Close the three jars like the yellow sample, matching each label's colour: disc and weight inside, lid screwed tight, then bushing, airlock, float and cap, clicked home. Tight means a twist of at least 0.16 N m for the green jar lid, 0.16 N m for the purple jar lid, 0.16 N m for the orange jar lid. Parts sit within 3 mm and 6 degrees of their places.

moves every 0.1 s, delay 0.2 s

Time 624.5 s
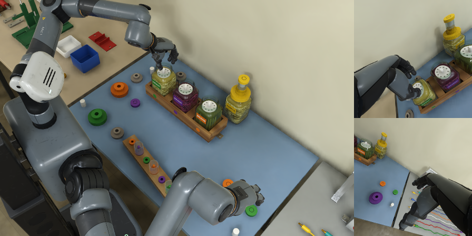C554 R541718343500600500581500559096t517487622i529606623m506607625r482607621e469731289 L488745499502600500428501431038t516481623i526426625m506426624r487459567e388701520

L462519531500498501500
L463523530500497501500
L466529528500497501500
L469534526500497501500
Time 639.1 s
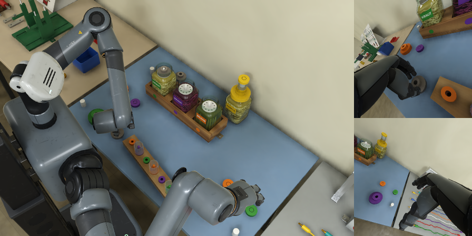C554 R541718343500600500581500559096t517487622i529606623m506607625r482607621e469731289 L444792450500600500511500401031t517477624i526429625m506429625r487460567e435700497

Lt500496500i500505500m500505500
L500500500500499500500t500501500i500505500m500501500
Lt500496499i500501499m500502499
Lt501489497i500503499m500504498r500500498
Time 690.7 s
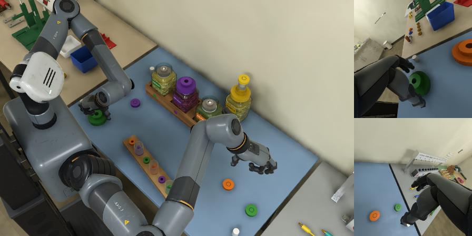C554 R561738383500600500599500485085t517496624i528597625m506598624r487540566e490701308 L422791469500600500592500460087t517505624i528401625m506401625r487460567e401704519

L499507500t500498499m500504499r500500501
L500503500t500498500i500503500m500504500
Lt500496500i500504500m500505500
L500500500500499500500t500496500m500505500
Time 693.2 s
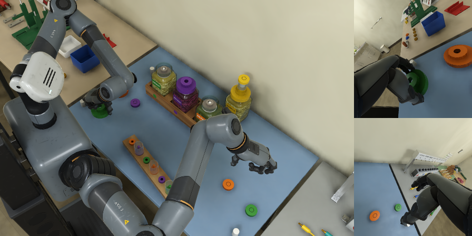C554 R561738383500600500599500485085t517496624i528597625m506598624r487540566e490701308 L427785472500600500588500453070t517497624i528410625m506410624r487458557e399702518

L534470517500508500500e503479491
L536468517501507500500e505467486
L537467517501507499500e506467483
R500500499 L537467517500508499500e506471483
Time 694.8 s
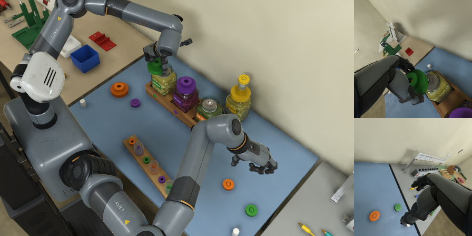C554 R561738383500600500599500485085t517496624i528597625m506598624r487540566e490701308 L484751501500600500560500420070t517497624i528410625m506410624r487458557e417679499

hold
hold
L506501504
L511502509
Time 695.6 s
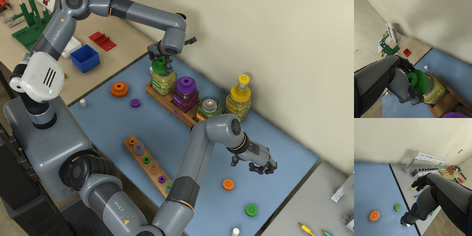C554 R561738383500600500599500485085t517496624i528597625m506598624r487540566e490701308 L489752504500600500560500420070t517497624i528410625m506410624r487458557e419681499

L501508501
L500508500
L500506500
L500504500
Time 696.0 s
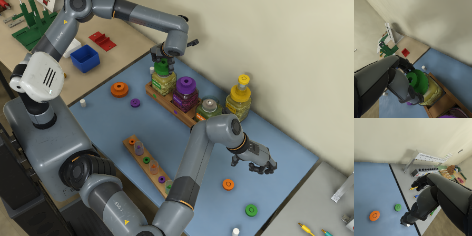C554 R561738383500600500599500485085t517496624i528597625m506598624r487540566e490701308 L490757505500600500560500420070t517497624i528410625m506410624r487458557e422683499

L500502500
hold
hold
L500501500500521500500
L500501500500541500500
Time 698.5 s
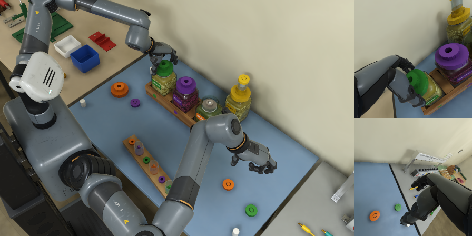C554 R560738383500600500599500485085t517496624i528597625m506598624r487540566e490701308 L490759505500600499432499427086t517505623i528402625m506402624r487460563e391683511

L500500500500445501500
L500499500501444501500
L499500500500445501500
L499501500500445501500e535515486
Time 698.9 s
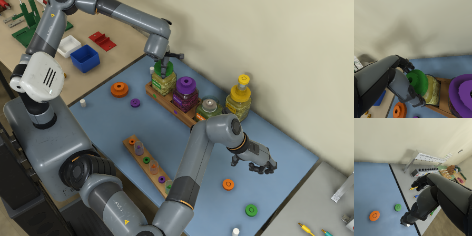C554 R561738383500600500599500485085t517496624i528597625m506598624r487540566e490701308 L490758506500600499507499400085t517504623i528402625m506402624r487460566e411680504

L499500500500445500500
L500500500500446500500
L499501500499446500500
L499500500500446500500
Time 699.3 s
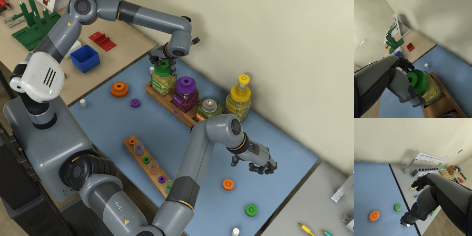C554 R561738383500600500599500485085t517496624i528597625m506598624r487540566e490701308 L490758505500600500579500439085t517504623i528402625m506402624r487460566e426687498

L499500501500446500500e505519505
L499500500499446500500
L499500500500446500500
L499500500500446500500
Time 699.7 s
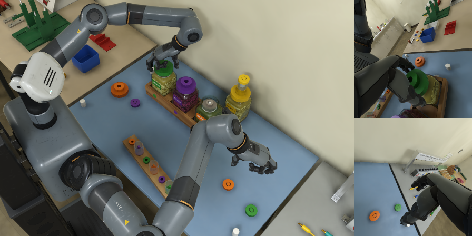C554 R561738383500600500599500485085t517496624i528597625m506598624r487540566e490701308 L490758505500600500599500517085t517504623i528402625m506402624r487460566e431697499

L499500501500445499500t500494500i499505500m500505500e471500523
L499500500499445499500
L500499499499458499500t500495500i500505500m500505500
L500499499499480499500t500495500i500505500m500505500
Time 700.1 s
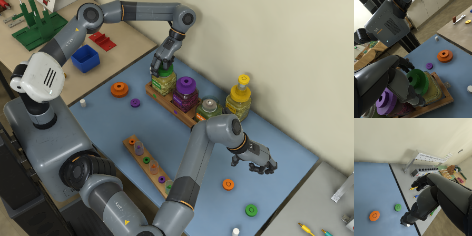C554 R561738383500600500599500485085t517496624i528597625m506598624r487540566e490701308 L490758505500600501554500584083t517503624i528404625m506403624r487460566e423701507

L500500500500508499500t500494500i500505500m500505500
L500501500501535500500t499500500i500505500m500505500
L501501500501550500500t500497500i500502500m500502500
L501501500500555500500t500491501i500503501m500504500r500500498e532499476
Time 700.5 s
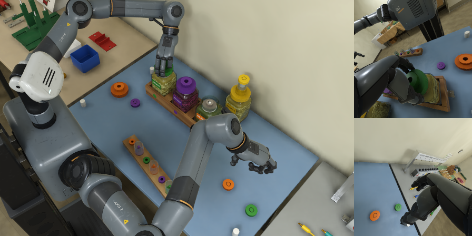C554 R560738383500600500599500486085t517496624i528597625m506598624r487540566e490701308 L490758505500600500526500597071t517497623i528410625m506409624r487460566e416700511

L500501500500556500500t500485501i500506501m500506500r500500497
L500501500501556500500t499485500
L500501500501556500500r500500497
L500501500501556500500r500500497e500477488
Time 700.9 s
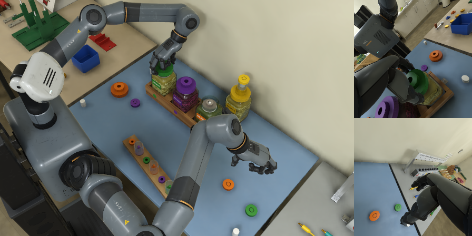C554 R561738383500600500599500485085t517496624i528597625m506598624r487540566e490701308 L490758505501600499591500541070t518497624i527411625m506410624r487460564e431698501

L500501500501556500500t500486500
L500501500501556500500r500500497
L500501500501556499500
L500501500501556499500
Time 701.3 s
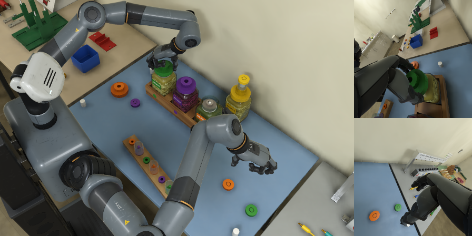C554 R561738383500600500599500485085t517496624i528597625m506598624r487540566e490701308 L490759505500600499595500470069t517496624i527410625m506410625r487460561e430691498

L500501500501555500500r500499498e469479508
L500500500500555500500
L500500500500555500500
L500501500500554500500t501486500r500499499
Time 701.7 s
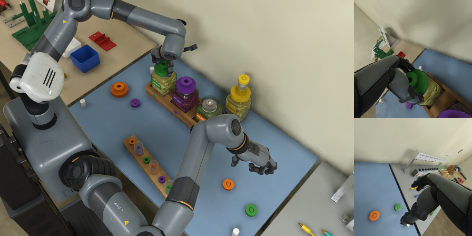C554 R561738383500600500599500485085t517496624i528597625m506598624r487540566e490701308 L490759505500600500531500405070t517496624i527410625m506410625r487459558e414680501

L500501500500554500500e453502519
L500500500500554500500
L500500500500552500500
L500500500499549500500
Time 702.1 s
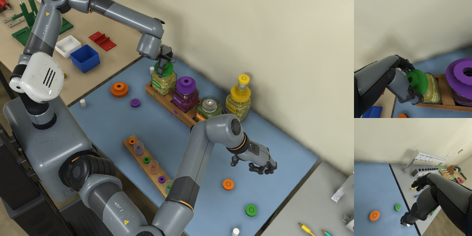C554 R560738383500600500599500486085t517496624i528597625m506598624r487540566e490701308 L490759505499600500460500408070t516496624i527410625m506410625r487458557e400680507

L500500501499542499500
L501500501500524499500
hold
hold
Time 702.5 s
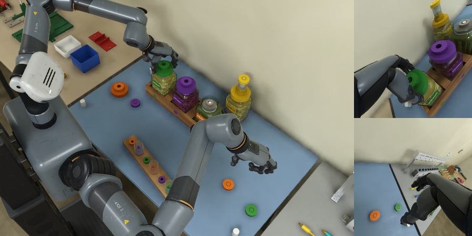C554 R560738383500600500599500486085t517496624i528597625m506598624r487540566e490701308 L490759505499600500409500458070t517496624i527410625m506409625r487458557e384688514

L501500501499500500500
Le501498499
hold
hold
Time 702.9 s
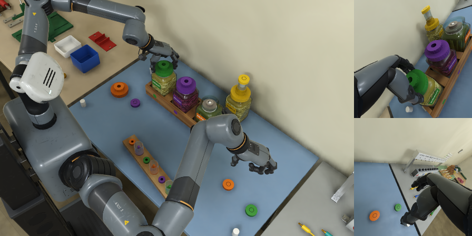C554 R561738383500600500599500485085t517496624i528597625m506598624r487540566e490701308 L490759505500600500406500465070t517496624i527411625m506410625r487458557e382689515

L501500500500499500500t501490500i500504500m500504500
Lt500497500i500501500m500501500
L501500500500498500500t500501500i500499500m500499500
Lt500501500i500498500m500498500
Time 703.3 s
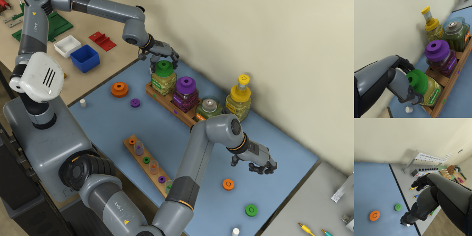C554 R560738383500600500599500485085t517496624i528597625m506598624r487540566e490701308 L490759505500600500406500465070t517497624i527411625m506410625r487458557e382688515

Lt500501500i500498500m500498500
L500500500500496500500t501501500i500497500m500497500
L500500500499480500500t501505500i501494500m500494500r500501502
L500500500499464500500t500505500r500501505
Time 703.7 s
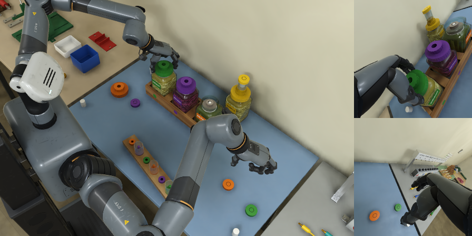C554 R561738383500600500599500485085t517496624i528597625m506598624r487540566e490701308 L490759505500600500407500464074t516499623i528409625m506408625r487458557e383688515

L501500500500454500500r500502506e535479485
L501500500500448501500r500501506
L501499501500445501500r500500505
L500500501500444501500r500500503e549493478
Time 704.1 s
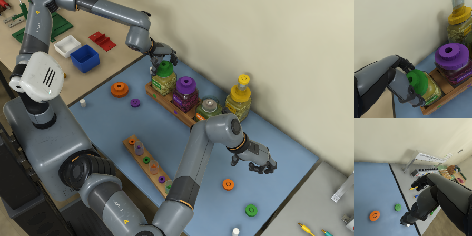C554 R560738383500600500599500485085t517496624i528597625m506598624r487540566e490701308 L490759505500600499441499420085t517505623i528403625m506402625r487460562e396681509

L499500501501444501500r500500502
L499500500501445501500
L499501499500445500500
L499501500500445500500
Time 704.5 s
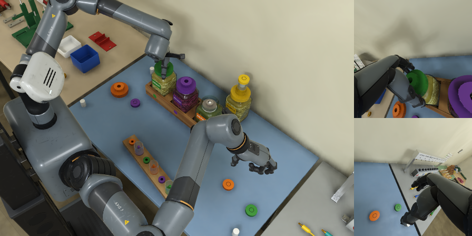C554 R561738383500600500599500485085t517496624i528597625m506598624r487540566e490701308 L490759505500600500520500402085t517505623i528403625m506402625r487460566e416681501

L499500501500445501500
L500500500499446501500e524522494
L500501500499446500500
L499500500500446500500
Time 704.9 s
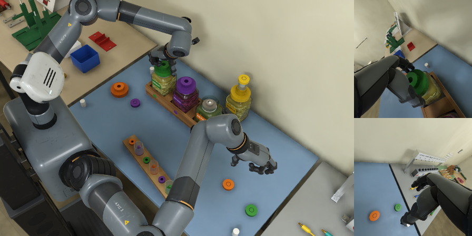C554 R561738383500600500599500485085t517496624i528597625m506598624r487540566e490701308 L490759505500600500581500441085t517505623i528403625m506402625r487460567e426687498

L499500501500446500500
L499500501500446500500
L499500501500446500500
L499500500500446500500t500498501i500499500e479505519
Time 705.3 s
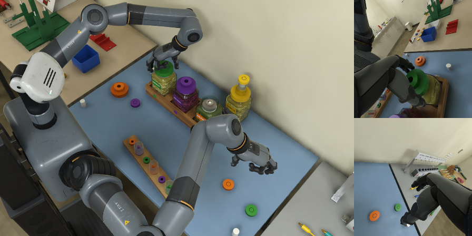C554 R561738383500600500599500485085t517496624i528597625m506598624r487540566e490701308 L490759505500600500598500519085t517505623i528403625m506402625r487460567e431697500

L499500500500445499500t500494501i500503500m500505500
L499500499500446499500t500495500
L499499499499460499500m500505500
L500499500499482499500t500498500i500503500m500505500
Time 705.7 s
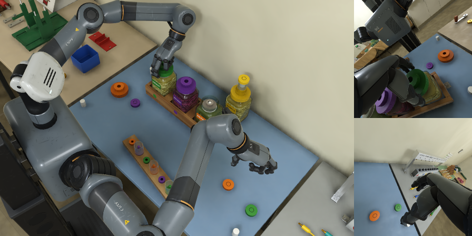C554 R561738383500600500599500485085t517496624i528597625m506598624r487540566e490701308 L490759505499600501553500585083t517503624i528403625m506403625r487460567e423701508

L500500500500511499500t500496500m500505500
L501501500500537499500i500503500m500505500
L501502500500551500500t500501500i500503500m500499500e536503478
L500501500501555500500m500499500
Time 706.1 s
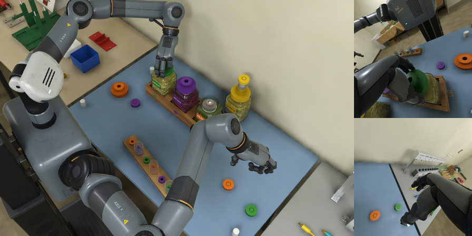C554 R560738383500600500599500485085t517496624i528597625m506598624r487540566e490701308 L490759505500600500527500596073t517498624i528408625m506409625r487460567e417700511

L500500500501556500500t500495500i500499500m500502500
L500500501501556500500t500488500i500502500m500506499r500500498
L500500501501556500500t500483500i500506500m500509499r500500497
L500500500501556500500i499508500r500500497e499475488
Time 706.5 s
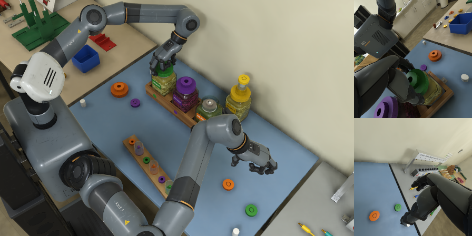C554 R561738383500600500599500485085t517496624i528597625m506598624r487540566e490701308 L490759505501600499588500548073t517499624i528409625m506409625r487460567e430700502

L500499500501555500500t501484500i499509500m500510499r500500497
L500499500501555500500r500500497
L500499500501555500500r500500497
L500499500501554500500r500500497
